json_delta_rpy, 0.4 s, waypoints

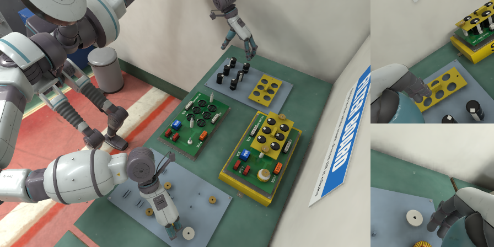R 872 -317 861, 0 0 -100, 87 -50 0, 61, tips 21 17 153, 34 98 155, 9 99 154. L 721 487 973, 0 -1 -100, -100 0 0, 119, tips 21 14 152, 30 -130 154, 6 -130 154. Base. Camera 1031 -477 1721, -31 50 -81, 84 54 2

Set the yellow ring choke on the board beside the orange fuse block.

{"right": {"position": {"x": 0.5, "y": 0.5, "z": -16.5}, "rotation": {"roll": -0.4, "pitch": 0.0, "yaw": 0.8}, "grip": 0.40, "thumb": {"thumb_x": 0.0, "thumb_y": 8.0, "thumb_z": 0.0}, "index": {"index_x": 0.0, "index_y": -4.5, "index_z": 0.0}, "middle": {"middle_x": 0.0, "middle_y": -5.3, "middle_z": 0.0}}, "left": {"position": {"x": -0.1, "y": 0.0, "z": -0.5}, "rotation": {"roll": 0.4, "pitch": 0.0, "yaw": 0.0}}, "base": {"forward": 0.4, "left": 0.2, "turn_left": 0.0}}
